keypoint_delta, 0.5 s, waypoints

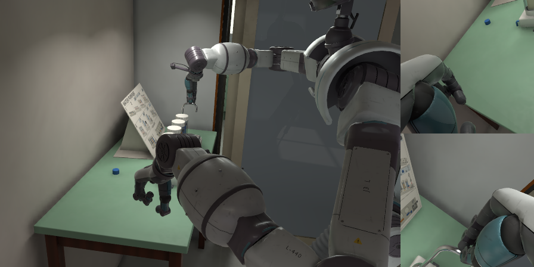R -25 415 1602, 0 100 6, 4 -6 100, 0, tips 20 52 153, 29 65 155, 6 64 154. L -104 529 808, 0 100 0, 74 0 -67, 18, tips 24 -31 133, 25 -86 136, 9 -54 93. Base. Camera 663, 2 34 94, 100 -6 0

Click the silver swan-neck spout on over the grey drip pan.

R498509501502501495502501504t503504499i500495498m500499500 L498500501519501485484501516t501520518i496474518m500500500 B500500500
